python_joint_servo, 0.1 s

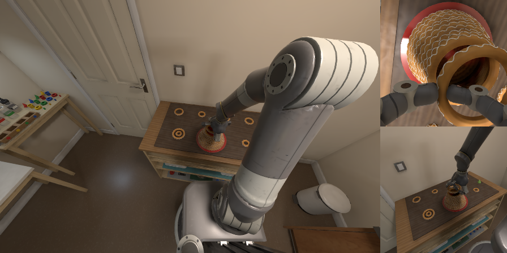R joints 19 16 18 133 -19 24 4, 497 -10 175, 20 0 -98, 98 1 20, 7, tips 0 -18 157, 30 101 174, 0 13 159, -30 102 173. Torso joints 861. Base. Camera 14 157 872, 61 0 -79, 0 -100 0
arm.servo_j([0.324, 0.282, 0.319, 2.318, -0.336, 0.417, 0.069])
arm.gripper.move(0.007)
arm.move_thumb(0.000, -0.018, 0.157)
arm.move_index(0.030, 0.101, 0.174)
arm.move_middle(0.000, 0.013, 0.159)
arm.move_ring(-0.030, 0.102, 0.173)
torso.move(0.861)
base.move(0.000, 0.000, 0.000)

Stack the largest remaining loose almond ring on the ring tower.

arm.servo_j([0.302, 0.305, 0.300, 2.322, -0.350, 0.385, 0.100])
arm.gripper.move(0.000)
arm.move_thumb(0.000, -0.012, 0.155)
arm.move_index(0.030, 0.095, 0.176)
arm.move_middle(0.000, 0.005, 0.155)
arm.move_ring(-0.030, 0.095, 0.176)
